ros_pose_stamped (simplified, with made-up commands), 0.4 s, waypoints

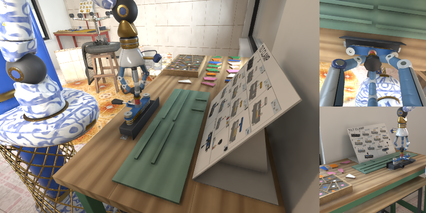R 406 129 987, 0 0 -100, -40 -91 0, 38, tips 0 -27 146, 23 13 146, -24 13 146. Base. Camera 704 -356 1246, -34 79 -52, 93 36 -6
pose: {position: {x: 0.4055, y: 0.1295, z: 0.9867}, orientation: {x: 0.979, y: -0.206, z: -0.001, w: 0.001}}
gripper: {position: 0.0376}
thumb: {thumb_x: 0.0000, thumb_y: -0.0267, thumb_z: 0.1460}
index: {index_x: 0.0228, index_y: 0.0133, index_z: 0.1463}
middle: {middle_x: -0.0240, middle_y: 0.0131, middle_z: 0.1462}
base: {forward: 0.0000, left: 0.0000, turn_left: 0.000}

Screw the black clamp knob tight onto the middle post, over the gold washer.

pose: {position: {x: 0.4050, y: 0.1301, z: 0.9869}, orientation: {x: 0.889, y: -0.458, z: 0.000, w: 0.003}}
gripper: {position: 0.0386}
thumb: {thumb_x: 0.0000, thumb_y: -0.0279, thumb_z: 0.1459}
index: {index_x: 0.0243, index_y: 0.0137, index_z: 0.1464}
middle: {middle_x: -0.0252, middle_y: 0.0135, middle_z: 0.1463}
